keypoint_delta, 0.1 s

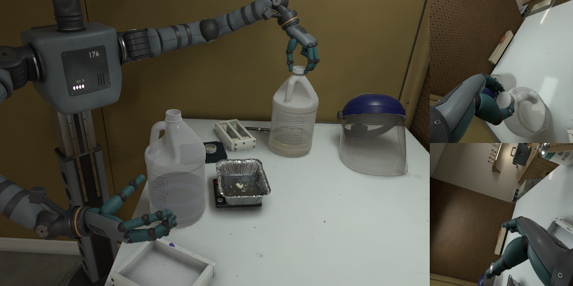R -119 434 568, 80 -34 50, 57 15 -81, 96, tips 15 -13 123, 21 106 124, 4 106 125, -13 107 122, -28 104 102. L 281 347 1145, 1 100 -3, -79 2 62, 32, tips 26 -22 124, 23 -71 125, 5 -67 123, -10 -43 56, -22 -42 51. Camera 643, 0 48 88, 100 -1 0

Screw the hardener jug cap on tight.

R501500500t500501500i500499500m500500500r500499500l500500500 L502517499513498501482501512t494460484i498522493m500517493r500500500l500500500
